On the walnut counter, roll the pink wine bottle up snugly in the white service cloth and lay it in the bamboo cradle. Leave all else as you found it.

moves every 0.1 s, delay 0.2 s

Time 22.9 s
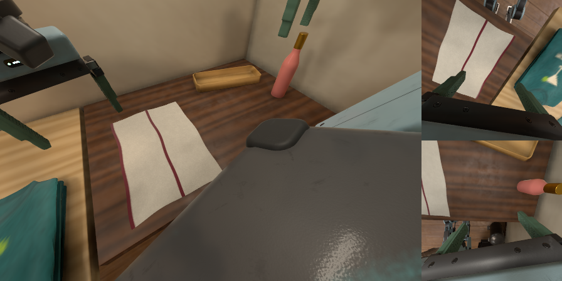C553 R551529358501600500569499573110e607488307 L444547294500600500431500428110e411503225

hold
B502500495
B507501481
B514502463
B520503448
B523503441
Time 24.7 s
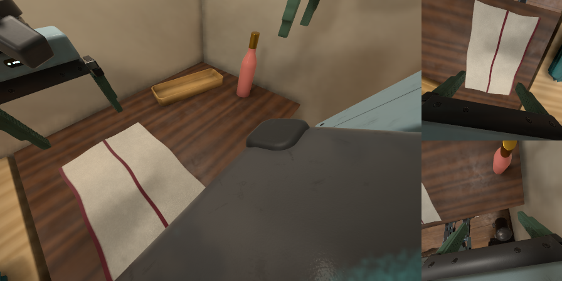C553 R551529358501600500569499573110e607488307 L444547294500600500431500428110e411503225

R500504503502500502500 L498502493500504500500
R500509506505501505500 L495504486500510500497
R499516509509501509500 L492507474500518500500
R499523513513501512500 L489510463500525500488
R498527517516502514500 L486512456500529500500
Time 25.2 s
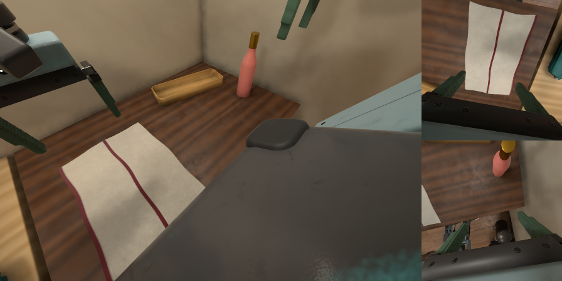C553 R551532359495600505569499572110e612493306 L442549290500600500423500436107e406505220

R498529518517502516500e527529485 L485514453499531500490e475512461
R498529518517502516500e524524480 L485513453499532500500
R499528518517502516500 L486513453499532500490
R499528519517502516500 L486514453499532500500
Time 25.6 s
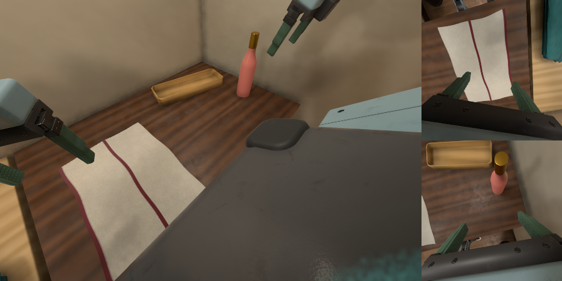C553 R550544367474592529571498570110e624505300 L436554271500600500403500475086e395511203

R500528518517502516500 L485514454499532500490
R500528518518502516500 L485513453500532500500
R501527518518503515500 L485513453500531500489
R502524515516502514500e507518494 L486512457499529500500e496515454
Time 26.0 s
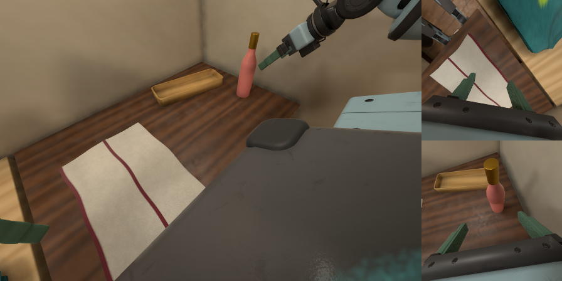C553 R549557375453572551573499568110e630513292 L430560250500600500403500524066e387520184

R502521513513502512500e510533497 L488511462499526500489
R502517510510502510500 L492508471499520500500
R501512507507501507500 L494505480499514500500
R501507504504500503500 L496503489500508500500
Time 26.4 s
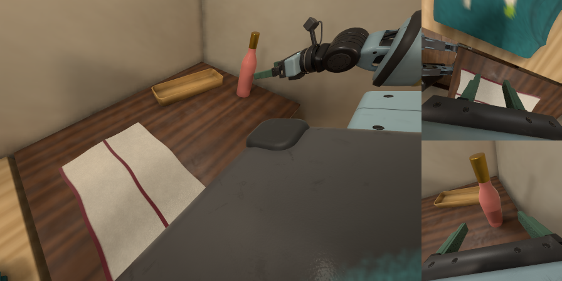C553 R549567381442548566575500566110e634525291 L424565232500600501421499562044e387526165

hold
hold
hold
R496502504
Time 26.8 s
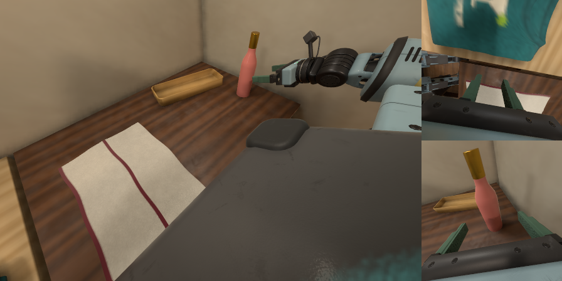C553 R549569382440542568575500566110e635530291 L423566228500600501428499570044e387527161

R491504509
R484508516
R479511521500500500489
R478512522
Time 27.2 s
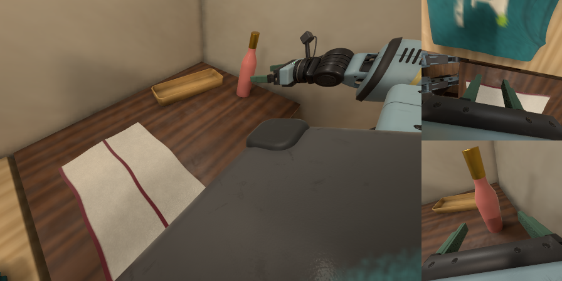C553 R546570385440542568575500566110e633534297 L423566228500600500428500569044e387527161

R480512521500501500486
R484510517
R488508513500500500489
R492505509
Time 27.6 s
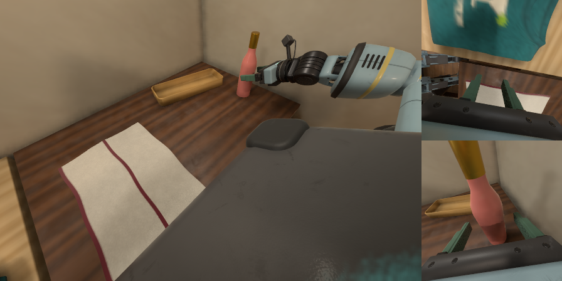C553 R537575394440542568575500566091e628539309 L423566228500600500428500569044e387527161

R495503506
hold
hold
hold
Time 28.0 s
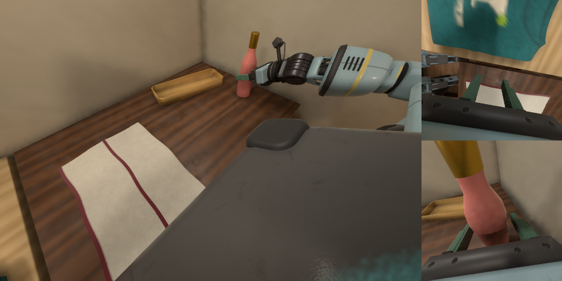C553 R533578397440542568575500566080e625540312 L423566228500600500428500569044e387527161

R500500500500500500460
R500500500500500500460
R500500500500500500460
R500500500500500500460
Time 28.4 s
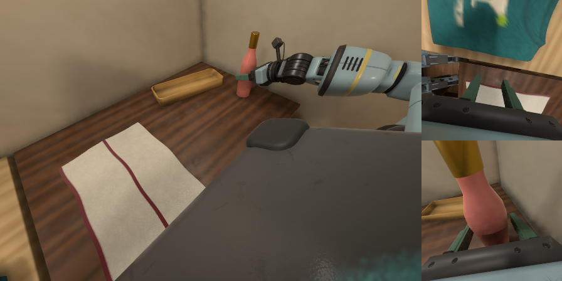C553 R533577397440542568575500566063e625540312 L423566228500600500428500569044e387527161

R500500501500500500490
R500500501500500500490
R500500500500500500490
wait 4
R501496500500500499500
R501491498500499498500
